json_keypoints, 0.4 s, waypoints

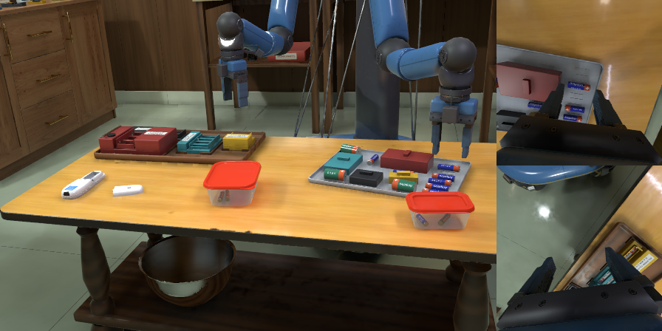R 461 17 106, 0 0 -100, 0 100 0, 94. L 211 633 56, 0 -1 -100, -51 86 -1, 55. Base. Camera 1176 1468 505, -43 -83 -36, -88 48 -6
{"right": {"points": [460.8, 16.6, 226.1, 460.7, -40.4, 106.1, 460.7, 73.6, 106.1]}, "left": {"points": [211.1, 633.9, 176.5, 192.0, 665.4, 56.3, 230.4, 601.0, 56.7]}, "base": [0.0, 0.0, 0.000]}

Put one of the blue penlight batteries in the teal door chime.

{"right": {"points": [460.8, 16.5, 226.0, 460.8, -40.5, 106.0, 460.8, 73.5, 106.0]}, "left": {"points": [212.0, 634.4, 148.2, 192.5, 666.1, 28.1, 231.4, 602.0, 28.3]}, "base": [0.0, -0.1, 0.000]}
